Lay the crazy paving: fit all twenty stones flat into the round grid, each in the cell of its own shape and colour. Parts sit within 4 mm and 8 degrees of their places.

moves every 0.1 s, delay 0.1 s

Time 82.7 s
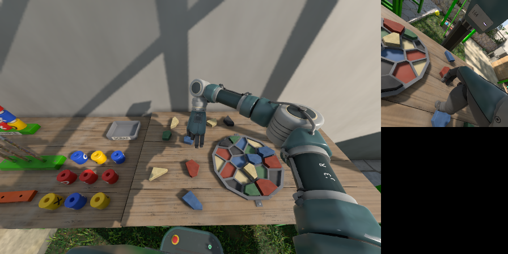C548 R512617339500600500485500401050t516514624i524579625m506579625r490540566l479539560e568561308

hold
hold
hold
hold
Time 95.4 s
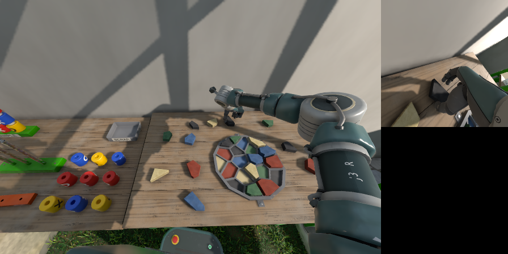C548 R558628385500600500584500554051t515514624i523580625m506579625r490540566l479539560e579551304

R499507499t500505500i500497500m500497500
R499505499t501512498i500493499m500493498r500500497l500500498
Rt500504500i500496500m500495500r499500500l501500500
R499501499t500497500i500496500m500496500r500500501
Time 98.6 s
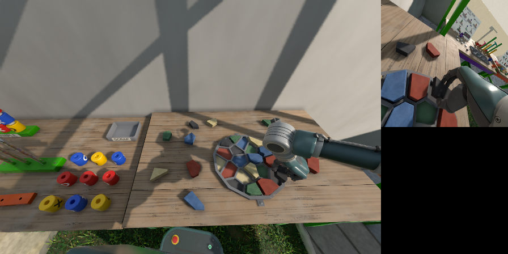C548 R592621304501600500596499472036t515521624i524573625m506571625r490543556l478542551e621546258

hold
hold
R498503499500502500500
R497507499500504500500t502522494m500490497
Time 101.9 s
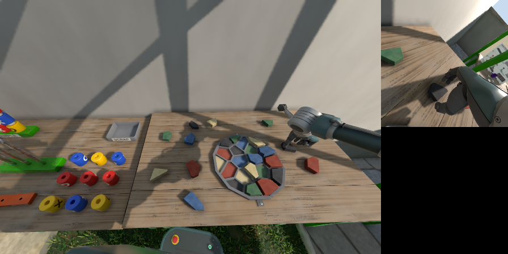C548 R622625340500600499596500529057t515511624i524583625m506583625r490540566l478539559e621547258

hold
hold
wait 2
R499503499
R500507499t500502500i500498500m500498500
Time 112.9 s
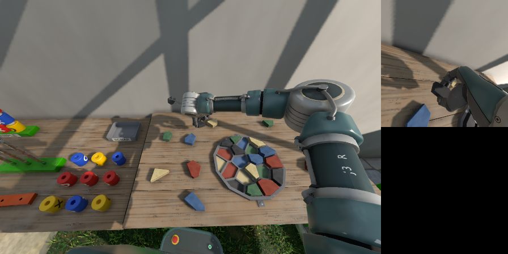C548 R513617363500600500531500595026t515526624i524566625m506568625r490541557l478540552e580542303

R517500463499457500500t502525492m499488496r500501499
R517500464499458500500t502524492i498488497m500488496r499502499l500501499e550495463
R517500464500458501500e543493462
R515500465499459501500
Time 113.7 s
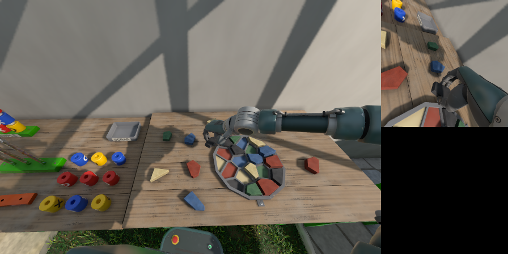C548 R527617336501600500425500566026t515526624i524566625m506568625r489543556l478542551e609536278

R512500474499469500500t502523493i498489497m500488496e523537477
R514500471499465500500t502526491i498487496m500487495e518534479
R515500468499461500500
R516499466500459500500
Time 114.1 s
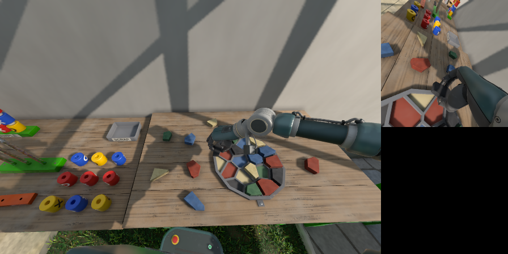C548 R532617325500600500403500525026t515526624i523566625m507568625r489543556l478542551e616547269

R516499465499457500500
R517500464499457500500e502506497
R517501465499457500500e499502502
R517503465499457499500e499502502
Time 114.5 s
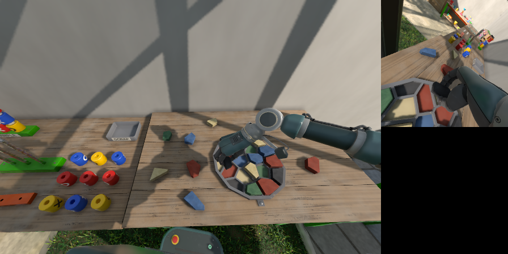C548 R540618310499600501406500466026t515526624i524566625m507568625r489543556l478542551e618551267

R516507467499460499500e499504503
R513510472499466499500e498505505
R509509480499475499500e498501504
R505509488499485499500
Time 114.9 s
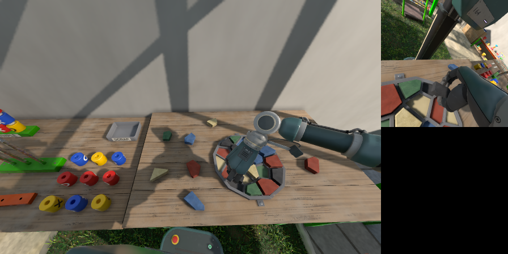C548 R546621298499600500436500423026t515526624i524566625m507568625r489543556l478542551e617554268

R502505494
R500501498500498499500
hold
hold
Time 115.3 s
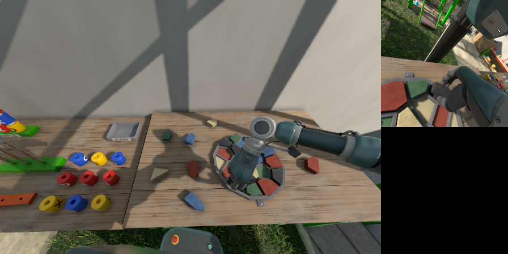C548 R547622296500600500443500418026t515526624i524566625m507568625r489543556l478542551e617553269

R499503499t503525492
R498507499500501500500
R498510499
R498511499
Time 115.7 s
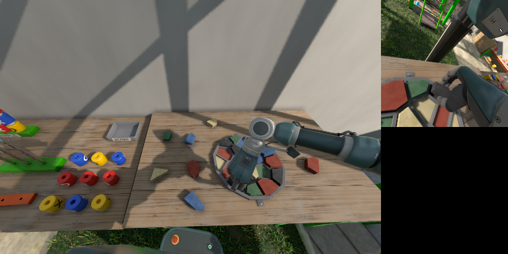C548 R547624296500600500443500418026t515526624i524566625m507568625r489543556l478542551e617554269

R498510499
R499509499t502519495i499491498m499491497
R499506499t501506499i500497499m500497499
R499504499t499500500i500499500m501500500
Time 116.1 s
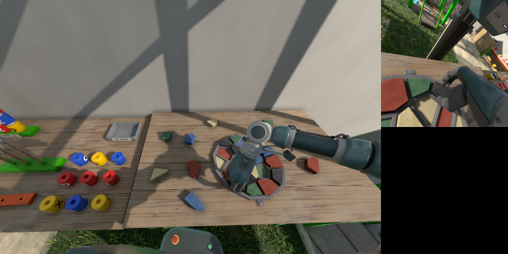C548 R547629295500600499443500418027t515526624i524566625m507568625r489543556l478542551e616556270

Rt500501500i500499500m501500500
Ri500499500m499500500
Rm499500500
hold
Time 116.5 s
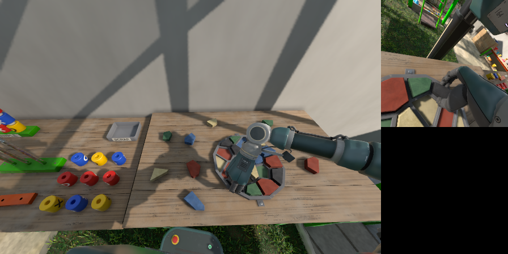C548 R547629296500600499443500418029t515523625i524566625m507568625r489543556l478542551e616556270

Rt500500499i500504500m500504500
Rt500498499i499506500m501506500
R499500500i499507500m501506500
R499496499m501505501
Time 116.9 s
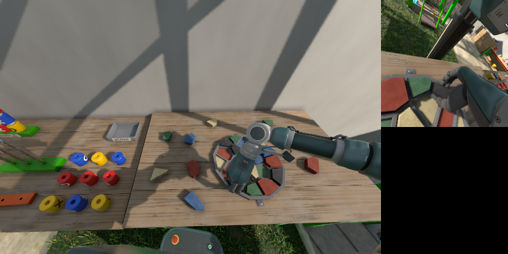C548 R547629296500600499443500418033t515522624i523569625m507572625r489543556l478542551e616556270

R499491499t500496500i500507500m500506501r500499502l500499501
R499485500t500491500i501509500m499508500r500498504l501498503
R501481501501502500500t500492501m499505500r501497505l501498506
R505481506500506500500r500499506l500500504
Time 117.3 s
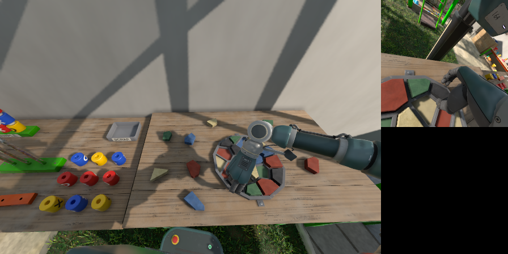C548 R547625296500600500442500418049t515516624i524579625m507580625r490541559l478540553e617554268

R511484514500513500500i500501500r500500504l500500502
R519491525500522500500r500500504l500500502
R527496534500530500500r500500502e507495482
R532499541500535499500r500500502
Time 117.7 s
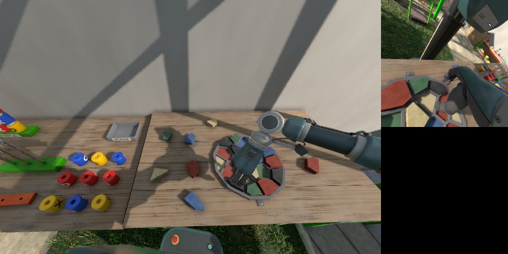C548 R553619304500600500425500434054t515512625i524581625m507581625r490540564l478540557e620553262

R534499544500538499500l501500501
R535500544501539500500l501500501
R536500544501539499500
R536500544501538499500l500499501e502500494
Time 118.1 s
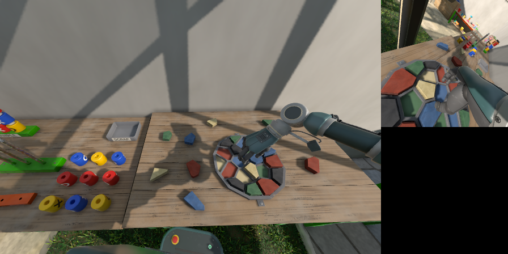C548 R568619322500600500401500483054t515512625i524581625m507581625r490541566l479540559e622553257

R535500545501538499500e500496499
R534500545501539499500
R534500544501539499500
R534499544501539499500
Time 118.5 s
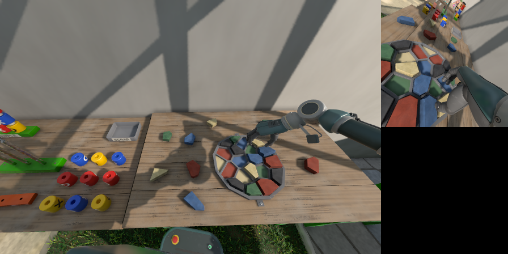C548 R583620341500600499408500538054t515512625i524581625m506581625r490541566l478539559e621552258

R535499545501539499500e495497512
R535500545501539499500e493494516
R534500545501538499500e490492521
R534500544501538499500
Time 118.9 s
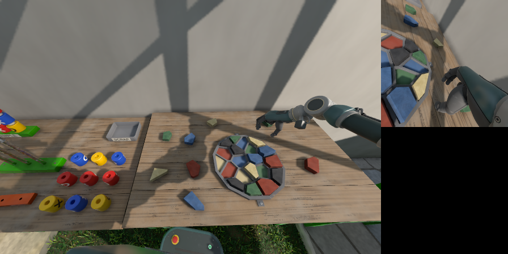C548 R598620360500600499442500582054t515512625i524581625m506581625r490541566l478539559e619550264

R533502543501537499500
R528507538501533499500
R522511531501527499500
R513511519500517499500
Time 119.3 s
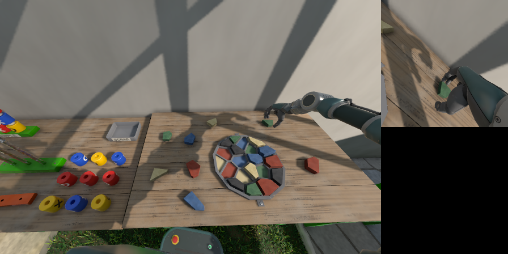C548 R612621377499600500489500599054t515512625i524581625m506581625r490541566l478539559e612549276

R505510509500509499500
R500506502
hold
hold
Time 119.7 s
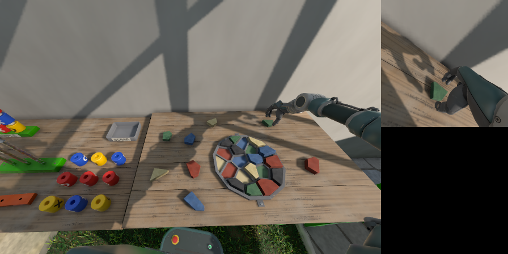C548 R615625381499600500501500600054t515512625i524581625m506581625r490541566l478539559e610550279

R498499499
hold
hold
hold
R498498499
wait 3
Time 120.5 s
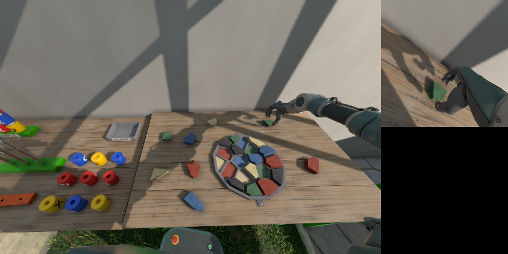C548 R615625381500600500501500600054t515512625i524581625m506581625r490541566l478539559e610550279

R498503499
R498507500500499499500t500502500i500498501m500498500
R498510500t500506499i500497500m500497499
R498510499t500502500i500498500m500498500
R499507499t500504500i500498500m500497500e497505503
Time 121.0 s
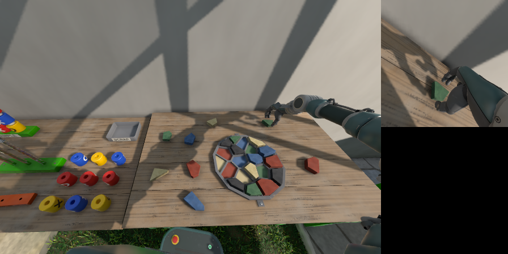C548 R614628381500600500500500600048t515516624i524579625m506579625r490541566l478539559e609552280

R499504499t501511499i500494500m500494499r500500498l501501498e497503505
R498502499t500504500i500495500m500496500r500500501l501500500
R498501499t500498500i500495500m500496500r500500501
Ri500501500m500496501
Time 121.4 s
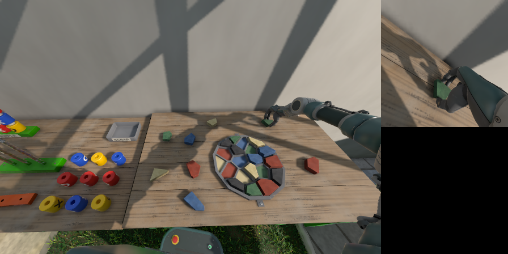C548 R614630382500600500500500600039t515521624i524575625m506574625r490540566l479539559e609552280

Rt500501500i500499500m499500500
Rt501515498i499494499m500496499r500500498l500501499
Rt502527493i499487497m500490496r500500497l500500497
Rt502527492i499486497m500488496r500500497
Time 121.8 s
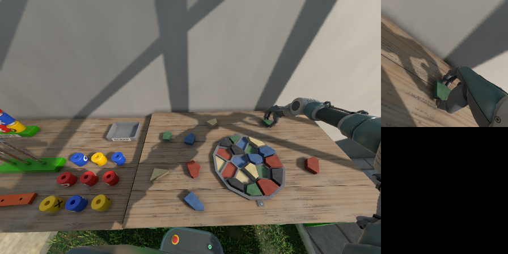C548 R614631381500600500500500600036t515522624i524574625m506572625r490541565l479539559e609553280

R499494499r500500497l501500497
R499488498t502526492i498484496m499486495r500500497
R498481498t502527492r500500497l501501498
R496476497500499500500r500500497l500500498
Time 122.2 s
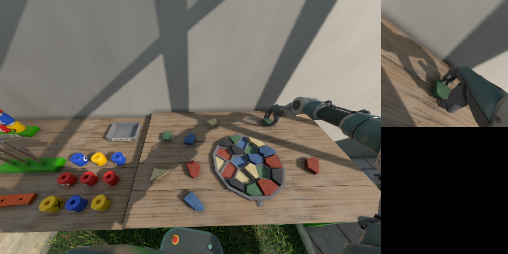C548 R615628381501600500500500600035t515523624i524573625m506572625r490540561l479539555e609551279

R490474490500494500500
R484476481500488500500t503526492i499485497m500488496r500501497l500500498
R473483468500479500500t502524493i499486497l500501498e517495473
R462489457500472501500e519499467
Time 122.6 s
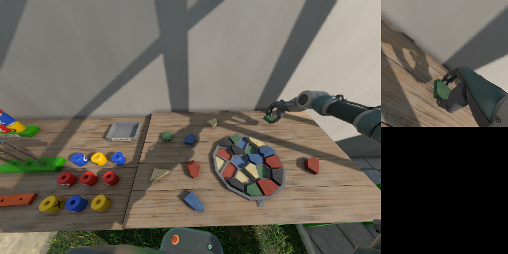C548 R610619376501600500488500599035t515523624i524573625m506571625r490541558l479540553e614546271

R455494449500467501500t502523494m499489497r500501498l500501499e518503466
R452498446499464501500t502522494i499487497l500501499
R451502445499463500500r499501499
R452505447500464501500m500490497r499501499l500501500
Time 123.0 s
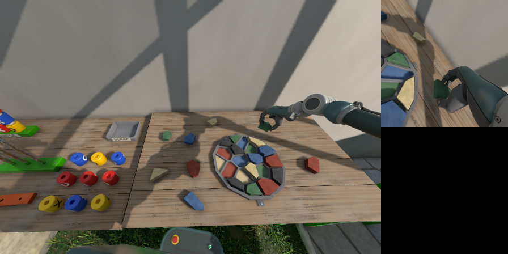C548 R592616356501600500443500582035t515522624i524573625m506571625r490542556l478541551e621547258

R458508453499468501500t502521495i498488498e506507484
R466510461499474501500e503505492
R478509475499483501500
R488508486499491501500t502521495
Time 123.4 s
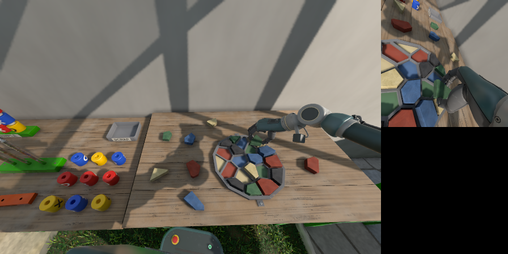C548 R577620338501600501415500552035t515522624i523573625m506571625r490543556l478542551e623550253

Rt502520495i499489498m500491497
R498501498500499500500t502519495
Rm500492498
hold
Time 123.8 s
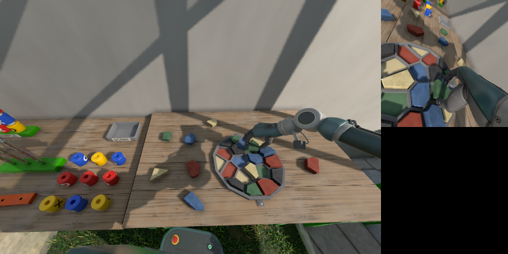C548 R575622336500600500412500548035t515522624i523573626m506571625r490543556l478542551e623551253

Rt502520495m499491497
hold
Ri499488497
hold
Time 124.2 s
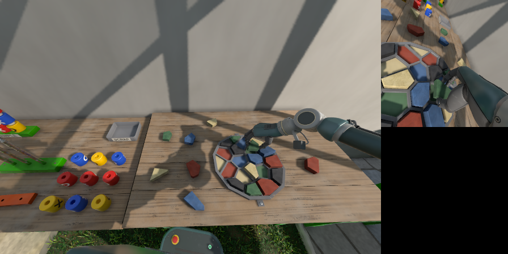C548 R575622336500600500412500548035t515522624i523573626m506571625r490543556l478542551e623551253

Rt502521494
Rt502522494i499488497m500490497
Rt502523494i499487498
Rt502524493i499487497
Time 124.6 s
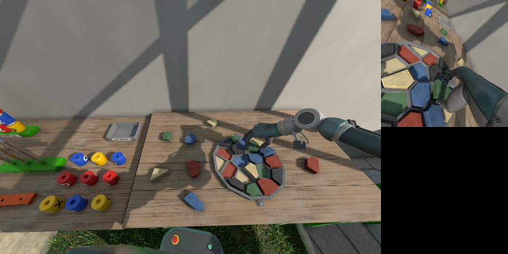C548 R575622336500600500412500548035t515522624i523573625m506571625r490543556l478542551e623551253

R500501500500499500500m500489496
R500503500500497500500t502523494m500489497
R500505500500496500500
R500507500
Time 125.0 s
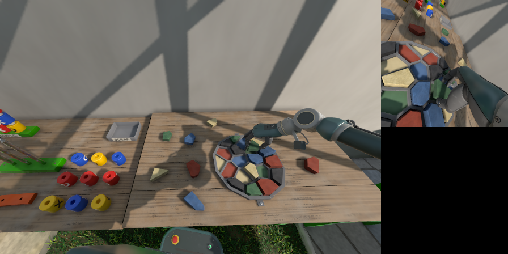C548 R576623336500600500411500545035t515522624i523573625m506571625r490543556l478542551e623552254

R499507500500499500500t501522494i499488497m500490496
R499507499t501521495i499489498m500491497
R499505499t501511498i500494499m500495499
R499503499t501500500i500500501m500500501
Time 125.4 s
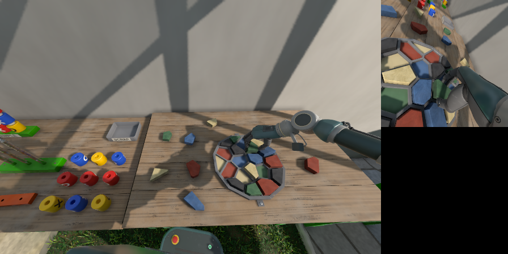C548 R576626336500600500410500544035t515522624i524573625m506571625r490543556l478542551e623553255

R499502499t500499500i500501500
Ri500499500m500499500
Rm500499499
R500500499
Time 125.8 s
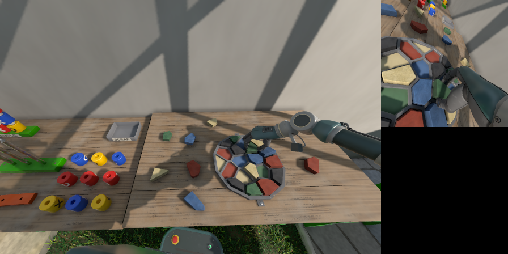C548 R576627336500600500410500544038t516521624i524575626m506573626r490543556l478542551e623553255

Ri499498499m500498499
Rt499500500
Rt499496500i499501499m499501499
Rt499494500i500503500m499504499
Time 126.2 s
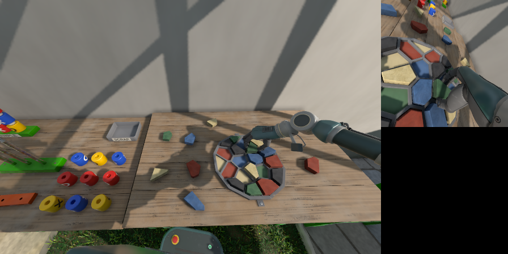C548 R576627336500600500410500544038t516521624i523576625m506573625r490543556l478542551e623553255

R500499499t499493500i500504500
R500496499t499492500
R500493499t498489500i500502500m501502500r500499501l500499501
R499488500t498488500i500503500m501504500r501497503l500500503
